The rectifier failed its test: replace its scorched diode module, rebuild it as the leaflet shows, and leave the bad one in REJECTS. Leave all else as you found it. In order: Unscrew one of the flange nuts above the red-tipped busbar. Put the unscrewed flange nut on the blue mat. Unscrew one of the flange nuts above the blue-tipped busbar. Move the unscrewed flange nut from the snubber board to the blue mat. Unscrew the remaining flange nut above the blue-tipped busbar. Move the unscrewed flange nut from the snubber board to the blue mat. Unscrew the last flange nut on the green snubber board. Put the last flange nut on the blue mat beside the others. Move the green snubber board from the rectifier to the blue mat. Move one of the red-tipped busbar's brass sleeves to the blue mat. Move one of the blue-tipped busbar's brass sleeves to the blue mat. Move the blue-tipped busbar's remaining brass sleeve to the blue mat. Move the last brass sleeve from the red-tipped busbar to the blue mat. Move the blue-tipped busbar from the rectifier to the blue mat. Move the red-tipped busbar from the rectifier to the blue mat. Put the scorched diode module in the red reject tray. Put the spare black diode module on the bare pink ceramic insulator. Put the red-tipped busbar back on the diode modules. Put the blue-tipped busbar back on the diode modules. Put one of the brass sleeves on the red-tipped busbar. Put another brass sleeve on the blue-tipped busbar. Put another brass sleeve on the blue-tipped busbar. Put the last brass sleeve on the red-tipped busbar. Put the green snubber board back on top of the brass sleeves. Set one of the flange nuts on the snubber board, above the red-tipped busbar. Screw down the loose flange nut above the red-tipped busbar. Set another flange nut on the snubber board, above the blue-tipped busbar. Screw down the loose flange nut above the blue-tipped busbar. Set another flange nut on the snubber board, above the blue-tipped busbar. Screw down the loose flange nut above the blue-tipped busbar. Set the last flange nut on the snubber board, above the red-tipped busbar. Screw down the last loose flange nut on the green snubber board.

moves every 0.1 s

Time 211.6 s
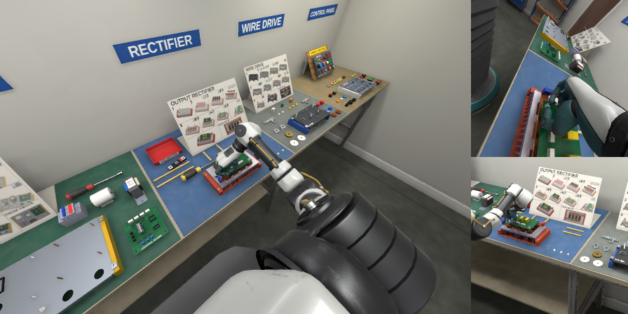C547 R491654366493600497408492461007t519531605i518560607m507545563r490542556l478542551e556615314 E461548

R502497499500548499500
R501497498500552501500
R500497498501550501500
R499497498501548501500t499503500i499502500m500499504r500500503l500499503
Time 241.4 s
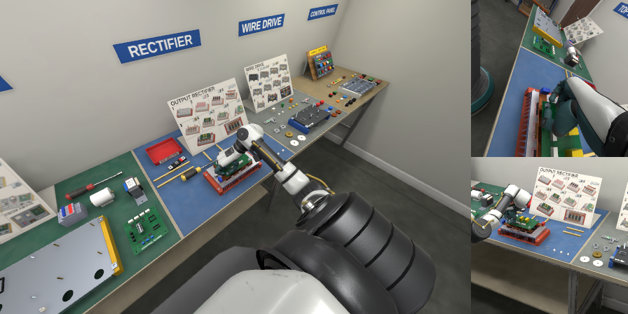C547 R492653366493600498403493476008t518531607i518563608m506544572r490540565l479539559e560614312 E461548

R502497498500552501500
R501497498501550501500m500500502
R499498498501548501500
R498498499501547500500
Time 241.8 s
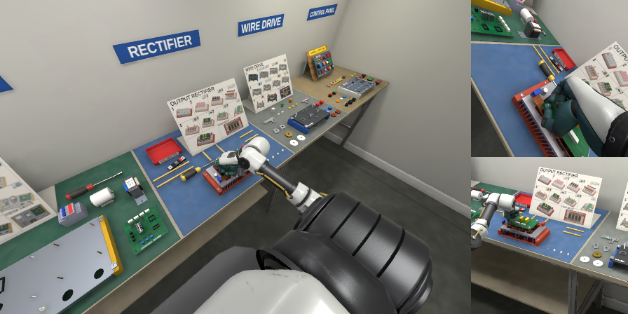C547 R492653366493600503411492545007t518531606i518563608m506544574r490540566l479539560e571618299 E461548

R499499500501546500500
R500499499501546500500
R500500498501546499500
R500500498501547499500
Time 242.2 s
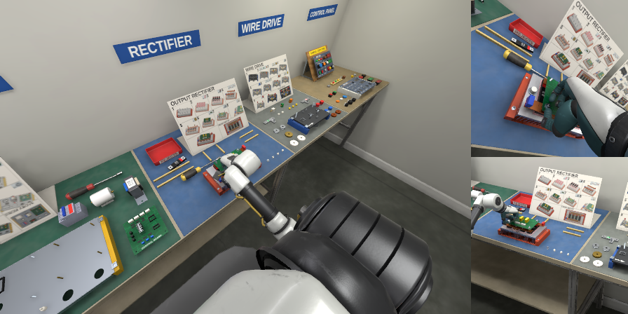C547 R493653366496600507457492590007t518531606i518563608m506544574r490540566l479539560e553630281 E461548

R500501498501549499500
R499501498501542499500
R498500499500524498500
hold
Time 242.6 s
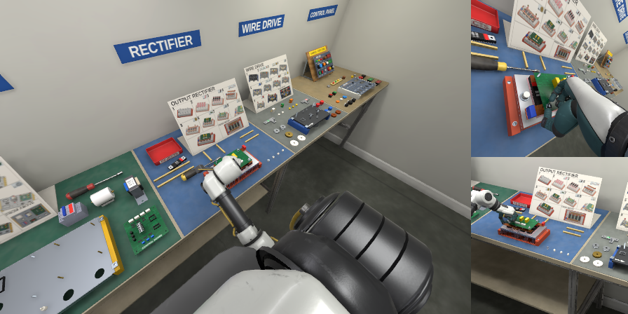C547 R493653366500600508502492600007t518531606i518563608m506544574r490540566l479539560e532634272 E461548

hold
hold
Rt500505500i501495500
R499498498
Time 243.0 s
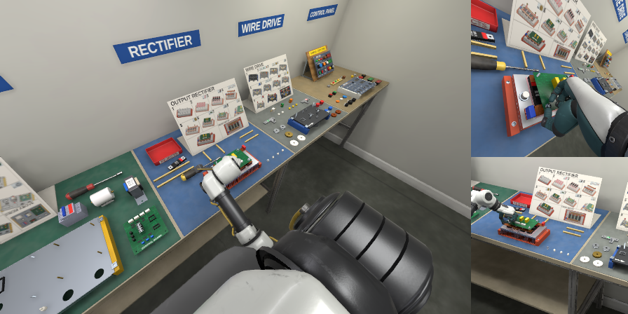C547 R493654366501600508502492600004t518533607i519560608m506544574r490540566l479539560e530634272 E461548

Ri500495500
Rt500498500i500495500
Rt500498499i500499499
Rt501504497i501495497m500500498r500500499l500500499
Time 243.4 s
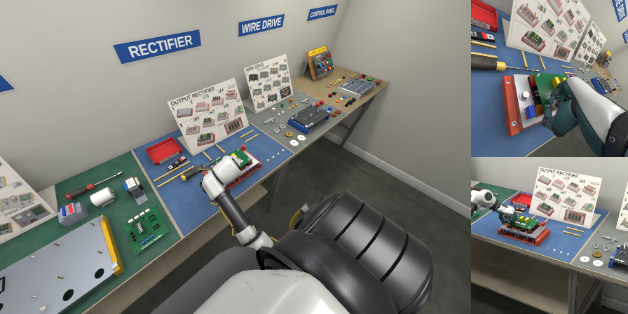C547 R493653366501600508502492600003t518533606i519557608m506544574r490540566l479539560e531634272 E461548

Rt501510495i502492494m500500497r500500497l500500497
Rt501512494i502490494m500500497l501500497
R499499500500493500500m500500497r500500497
R499499500500475500500t502513494i502488494m500500497r500500497l501501497
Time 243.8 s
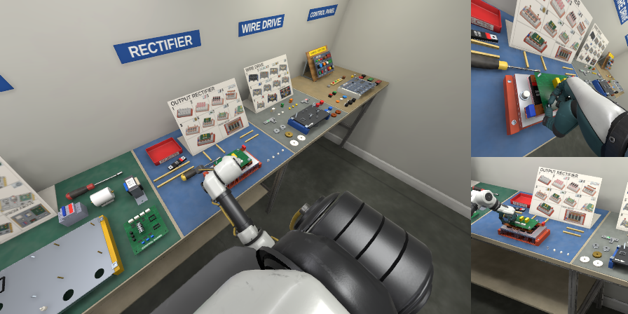C547 R493653366501600508495492600001t516534606i519556607m507544570r490540562l479539557e532634273 E461548

R500499501500459501500i502489494m500500497
R499499501500453501500m500500497r500500497l500500498
R499500500500453500500t502513493m500500497r500501497l500500498
R498500500500454500500
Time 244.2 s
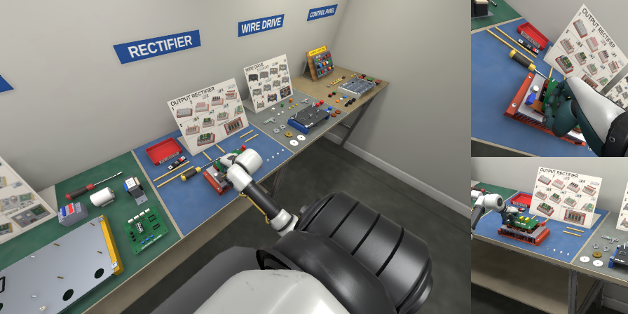C547 R492653366495600507435492575001t517534607i520556607m507544566r490541559l479540553e556629283 E461548

R497500499499454500500m500500497r500501498l500501498
R498500499499455501500
R498500499499454501500
R498500499499452500500m500501498r499501499l500501499
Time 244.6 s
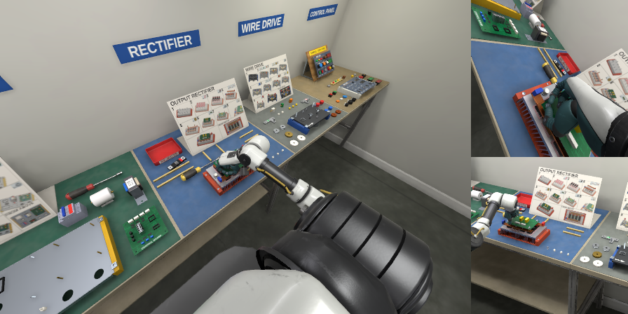C547 R492653366492600502402492520001t517535607i519556607m507544564r490541557l479541552e571616301 E461548

R498500498499450500500
R498500498499447500500
R498500497499451501500
R499499497499470501500
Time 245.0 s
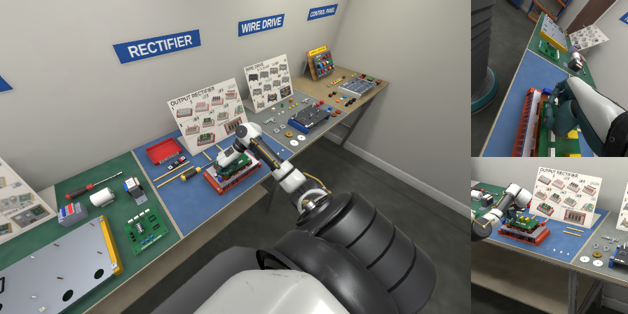C547 R491653365493600496412492453001t517534607i520556607m507545562r490542556l478541551e557614313 E461548

hold
hold
R500499498t502511494i501490495r500501499
Rt501505498i500495498
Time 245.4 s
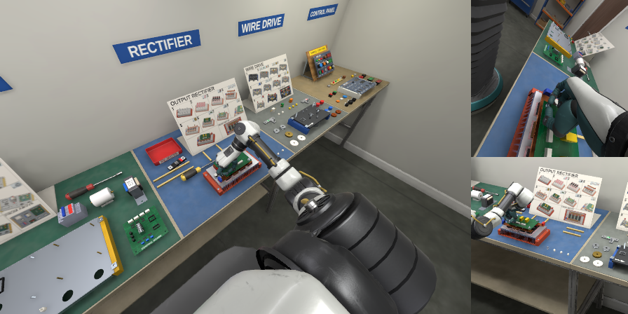C547 R491653365493600495414491449001t517534607i519556608m507545562r490543556l478541551e554614315 E461548

Rt500499500i501500500r500499500
Rt500497500i500503500r500499500
Rt500495501i500505500
hold
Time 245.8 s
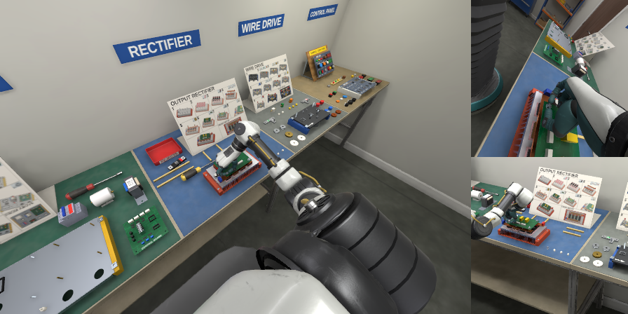C547 R491653365493600495414491450007t516530607i519559608m507545562r490542556l478541551e554615315 E461548

Rt501500500i500503500m500499504r500500503l500499502
Rm500499505r500499504l501498503
Rt501502499m500499505r500499504
R500498500500516500500i499501500m500500505r500499504l501498503
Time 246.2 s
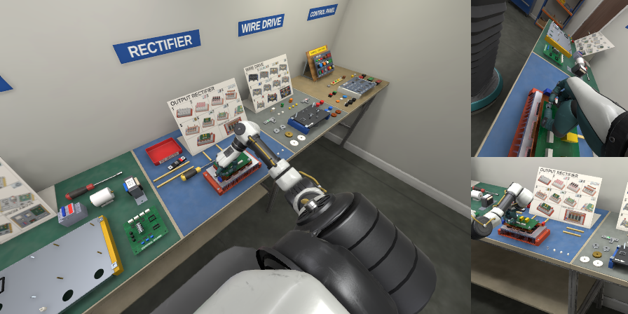C547 R491653365493600495413491451006t517532607i519561608m507544568r490541560l479539554e554615315 E461548

R501497500501538499500m500500505r500500504
R502496499501550500500m500500505r500500504
R501496497501552501500r500500502l500500502
R500497498501549501500r500500502
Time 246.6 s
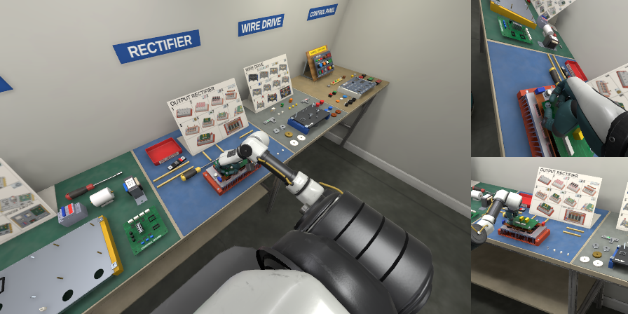C547 R492653366493600501402493518006t518532606i518562608m507544573r490540564l479538557e570614305 E461548

R499498498501547501500r500500502
R498499499501547501500m500500501l500500502
R499499499501546500500
R499499499501546499500
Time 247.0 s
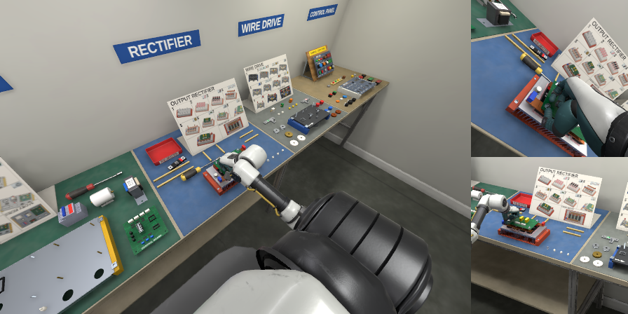C547 R492653366494600506433492574006t518532606i518562608m507544574r490540566l478538559e564625288 E461548

R500499499501546499500l500501501
R500500498500548499500
R500501498500549499500
R498501498501538499500
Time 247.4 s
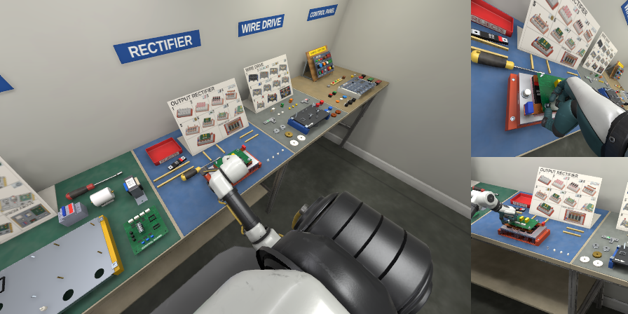C547 R493653366499600508494492599006t517532606i518562608m507544574r490540566l478539560e538634274 E461548

R498500499501519499500
hold
hold
Rt500501500i500499500
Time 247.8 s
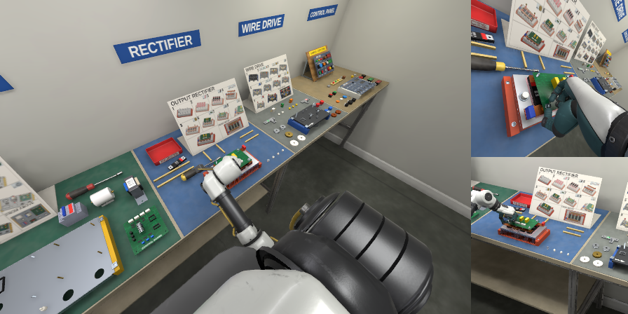C547 R493653366500600509503491600006t518532606i518562608m507544574r490540566l478539560e531634272 E461548

Rt500505500i500495500
hold
Rt500501500i501495500
Rt500498500i500495500
